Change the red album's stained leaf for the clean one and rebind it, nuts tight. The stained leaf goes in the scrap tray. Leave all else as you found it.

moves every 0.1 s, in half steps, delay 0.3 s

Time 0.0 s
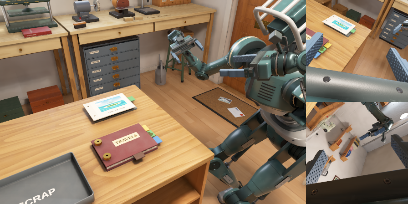C533 R545605507527507404588457521110e577659573 L560581423421530554556498583110e616616340

hold
R500496500 L500496500
R500486500e500486500 L500486500e500486500
R500470500e502470500 L500470500e502470500
R500456500e500456500 L500456500e500456500
R500448500e496452501 L500448500e494450501
R500446500e494450503 L500446500e492450503
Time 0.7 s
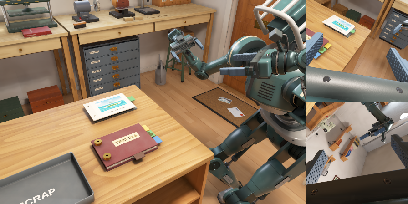C533 R545600507527507404588457521110e577656573 L560576423421529554556498583110e615613340

R500452500e498454502 L500452500e496454501
R500458500e502458500 L500458500e500458500
R500458500e502458500 L500458500e502458500
R500460500e502458500 L500458500e502458500
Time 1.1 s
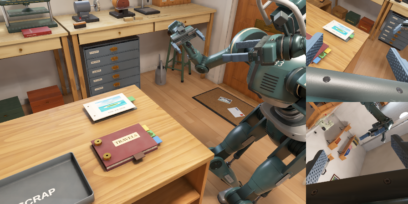C533 R545591507527507404588457521110e576645573 L560566423421529554556497583110e614603341

R500460500e502458500 L500460500e502458500
R500456500e500456500 L500456500e500456500
R500456500e500456500 L500456500e502456500
R500462500e502460498 L500462500e504460499
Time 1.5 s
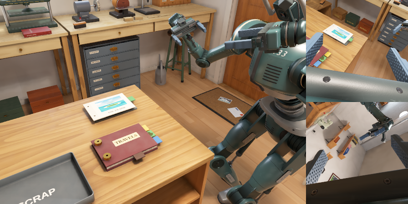C533 R545582507527507404588457521110e577636573 L560557423421530554556498583110e614594341

R500474500e508470497 L500474500e510470497
hold
hold
hold
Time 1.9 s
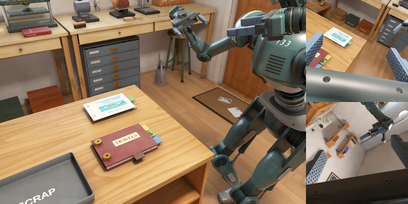C533 R545574507527507404588457521110e577628573 L560550423421530554556498583110e615585340

hold
hold
R500498500 B501499502
B503497511
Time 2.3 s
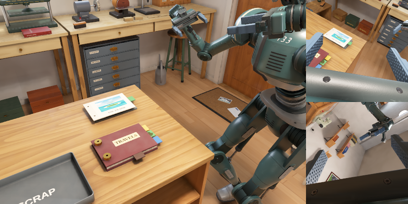C533 R545574507527507404588457521110e578628573 L560549423421529554556498583110e616585340

B507495524
B512492538
B517489550
B520487561
B522485568
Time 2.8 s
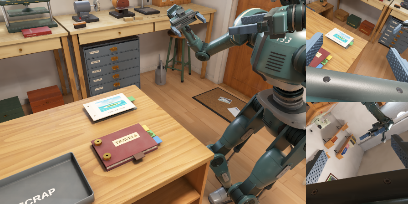C533 R542573504531507405587457525110e568627570 L561549420419529550552498586110e621585340

B524484574
B525484577
B525484577
B524485575
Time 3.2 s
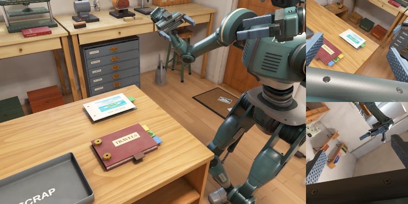C533 R526573486551507414579457543110e540627558 L562549408410529532532498595110e636585342

B522486570
B520487563
B517488553
B513490542
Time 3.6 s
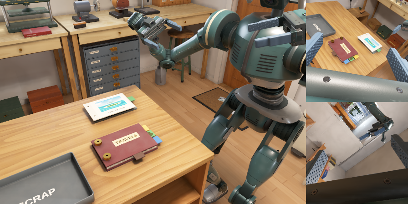C533 R515574466567507426569457558110e512627537 L565549397405530513513498599110e653585348

B509493530
B505497516
hold
hold
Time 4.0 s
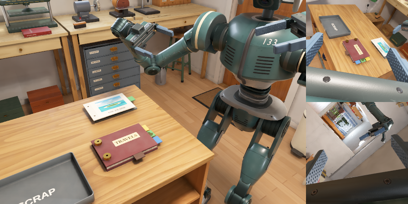C533 R509574450577507436560457568110e497627522 L569549389404530499498498600110e663585354

hold
hold
hold
R489514489518508498460 L488514504499500496460
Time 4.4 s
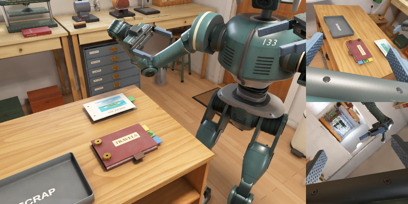C533 R509573448578507438559457569110e497627521 L570549389404530498497498600110e663585354

R475530479538518497460 L471532510499500494460
R459550467560528496460 L450554517501500490460
R450564458578536494460 L436572521502498484460
R446570457586542493460 L426584522502498482460
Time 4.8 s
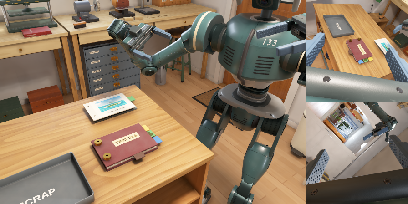C533 R507576446574515434562448559095e495624524 L568552389405532498497498600096e661585353

R442572459588544492465e459418497 L423588524500498482460
R440572459586548491500e463442467 L421592525500498482460
R440570459582554491500e468462444 L421590525501498480460
R442568461576560492500 L421590525501498480460
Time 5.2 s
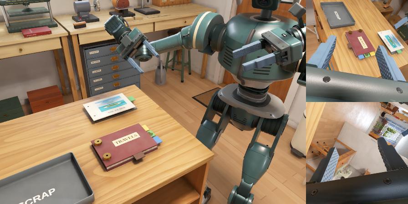C533 R496590437557551436567426501059e487607529 L553569394410543497496498600060e645588351

R444566461571568491500 L421590525501498480460
R444562461563574492500 L421592525502498482467
R444560461558580494500 L421592525502498482500
R445558463550584497500 L421590525499498480500
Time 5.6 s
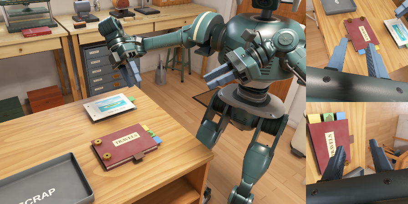C533 R483605429538580453547440436042e482601516 L536588400417556496494498600024e626594354

R447556465544586500500 L423590524499498480500
R449556464541590503500 L421590527502498482500
R451554464539590505500 L421590525502500482500
R451552466537590505500 L421590525502500482500
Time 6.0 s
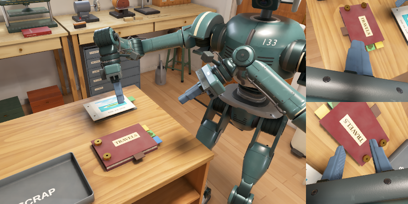C533 R471617421517594470494471405042e480599503 L519607405426567495492499600000e610599360

R451552468535590503500e510484422 L422588522502498482500
R451556466527588503500e514486423 L426584524502498482500
R453556464518582502500 L432578521500498484500
R466548470508562501500 L449558515500498488500
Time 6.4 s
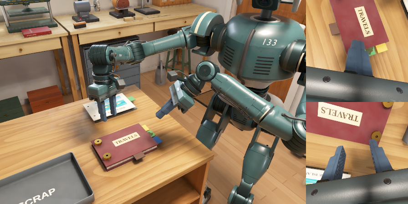C533 R461629414502600492435495424042e481597487 L502626411436576495492499600000e596604370

R477532477502542502500 L467538508501500492500
R489516489498522500500 L484518504501500496500
R497506496498508500500
hold
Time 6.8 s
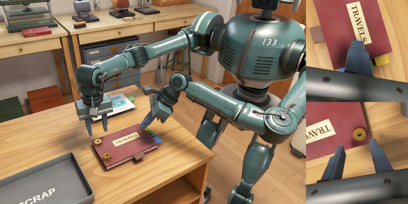C533 R453638408500600501408500462042e485596474 L491639414444582494491500600000e587605380

hold
R503512496500500500494 L503518496
R505524493 L507536493500498500500
R505532493 L507540493
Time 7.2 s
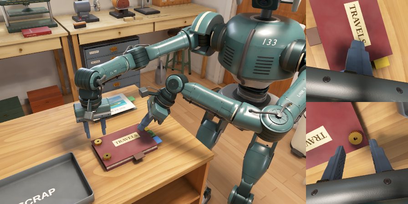C533 R453639407500600500406500465042e485597474 L491640415444583495491500600000e586605381

R503532494 L505534495
R502530498 L502528498
R500524500 L500524500
R500514500
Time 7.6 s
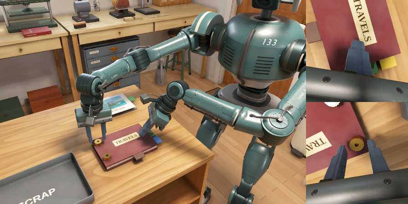C533 R454645406500600500406500465036e486599473 L492647413444583494490500600000e588609380

L500508502
hold
R500500500500500500477
hold
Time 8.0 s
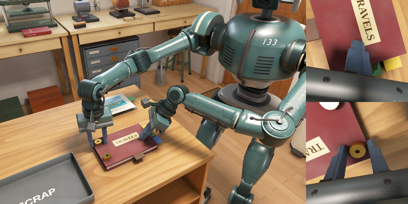C533 R454648406500600500406500465036e487600473 L492649413444582494490500600000e589610381

hold
hold
R498500500
hold
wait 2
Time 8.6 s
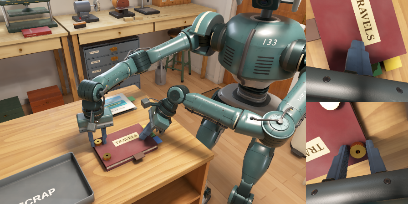C533 R454648406500600500406500466024e487600473 L492649413443582494490500600000e589610381

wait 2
R500500500500450500500
R500500500500402498500
R500500500500382498500
R500500500500380500500
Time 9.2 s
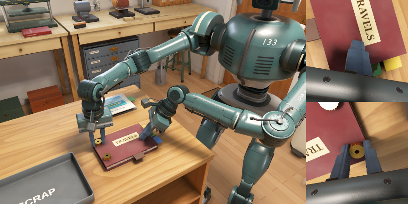C533 R454648406500600500411500453023e487600473 L492649413443582494490500600000e589610381

R498500500502380500500
R498500500502378500500
R498500500500378500500
R498500498500378500500
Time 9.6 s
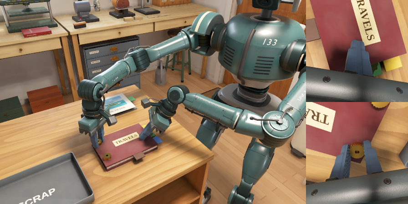C533 R454648406500600500478500402023e486598474 L492649413443582494490500600000e589610381

R498500498500380500500
R500500498500380500500
R500500498502378500500
R500500498502378500500
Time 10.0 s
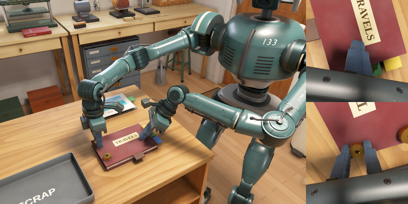C533 R454648406500600500561500421023e485596474 L492649413443582494490501599000e589610381

R500500498500380498500
R500500498500380498500
R502500498500380498500
R502500498500378498500
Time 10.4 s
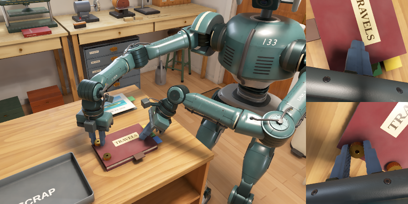C533 R453648406500600500600500496023e485595474 L492649413443582494490500599000e589610381

R502500498502378498500
R502500498502378498500
R502500498502378498500
R504500499502378498500
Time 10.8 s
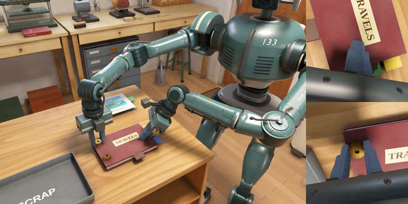C533 R453648406499600500567501574023e484593475 L492649413443582494490500599000e589610381

R504500499502380498500
R504500499502380498500
R504500499502378498500
R502502502502386498500
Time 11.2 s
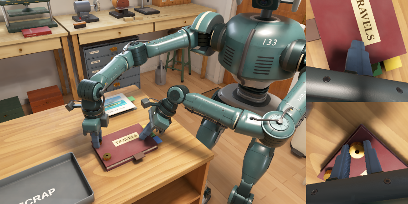C533 R453648406499600499486500599023e484592475 L492649413443582494490500600000e589610381

R502502502502428498500
R502502502502472500500
hold
hold
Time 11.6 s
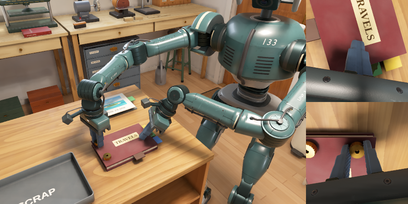C533 R453648406500600499422500563023e484591475 L492649413443582494490500600000e589610381

R502502502502550500510
R502502502502600500500
R500500502500622500500e502514500
R500500500500622500500
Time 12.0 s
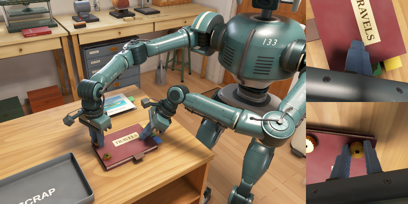C533 R454648406500600499429500570028e484591475 L492649413443582494490500600000e589610381

R500502500500620500500
R498502500500622500500
R498502500500622502500
R500500500500620502500
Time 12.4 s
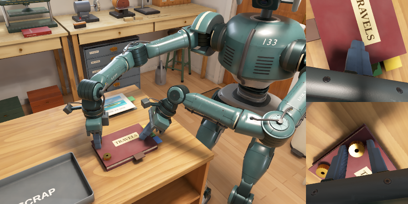C533 R454648406500600500509500600033e485594474 L492649413443582494490500600000e589610381

R500500498500620500500
R498500500500620500500
R500502500500620500500
R500502500500622502500
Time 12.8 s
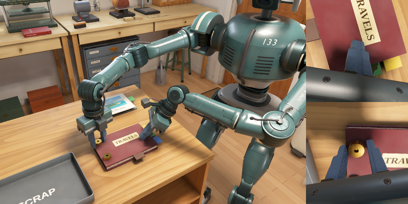C533 R454648406500600500583500556033e485594474 L492649413443582494490500600000e589610381

R498502500500622502500
R500500500500622502500
R500500500498620500500
R500500500498622500500
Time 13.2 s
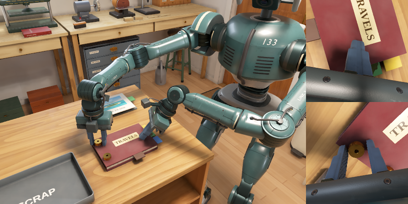C533 R454648406500600500592500461033e485596474 L492649413443582494490500600000e589610381

R498502500500622500500
R498502500500620500500
R500502500500620500500
R500500500500622502500
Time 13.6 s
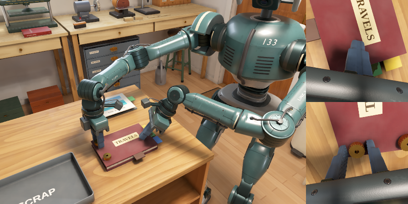C533 R454648406500600500539500408033e485597474 L492649413443582494490500600000e589610381

R500500498500622500500
R500500498500620500500
R500502500500622500500
R500502500500622500500
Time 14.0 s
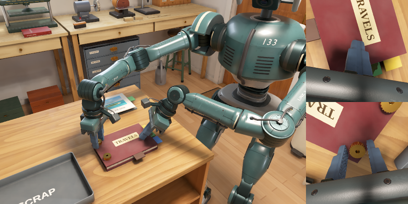C533 R454648406500600500454500411033e486598474 L492649413443582494490500600000e589610381

R498500500500620500500
R498500500500606500480
R500500500500524500500
R500502500500434500500e500502498
